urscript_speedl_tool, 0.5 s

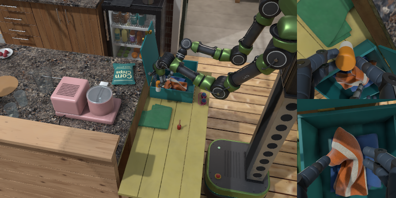R 139 1323 1540, -39 92 8, 21 1 98, 56, tips 0 -37 146, 12 36 147, -12 36 147. L 56 1258 1374, 0 100 0, -60 0 80, 24, tips 0 21 145, 12 -21 146, -12 -19 146. Base. Camera 1472, 0 72 70, 100 1 0

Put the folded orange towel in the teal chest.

speedl(in_tool([0.043, -0.016, 0.042, 0.00, 0.23, 0.01]), a=5) # right
rq_move(140) # right
set_thumb([0.000, 0.000, 0.000]) # right
set_index([0.000, 0.000, 0.000]) # right
set_middle([0.000, 0.000, 0.000]) # right
speedl(in_tool([0.000, 0.000, 0.000, 0.00, 0.00, 0.00]), a=5) # left
rq_move(237) # left
set_thumb([0.000, 0.000, 0.000]) # left
set_index([0.000, 0.000, 0.000]) # left
set_middle([0.000, 0.000, 0.000]) # left
set_base([0.000, 0.000, 0.000])
